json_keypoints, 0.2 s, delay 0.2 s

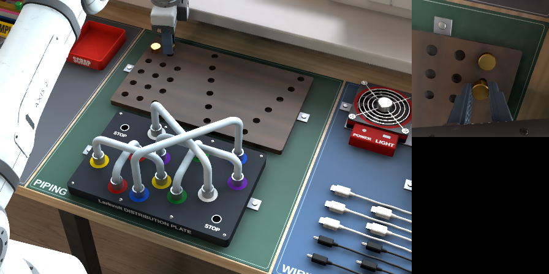R 777 -24 31, 0 0 -100, 99 16 0, 21. Camera -251 -409 939, 64 19 -74, 27 -96 -1
{"arm": {"points": [776.3, -23.7, 151.2, 756.6, -27.2, 31.1, 796.9, -20.7, 31.3]}}

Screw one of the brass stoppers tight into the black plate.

{"arm": {"points": [705.6, -20.6, 161.8, 696.9, -24.8, 41.8, 715.6, -16.8, 41.9]}}
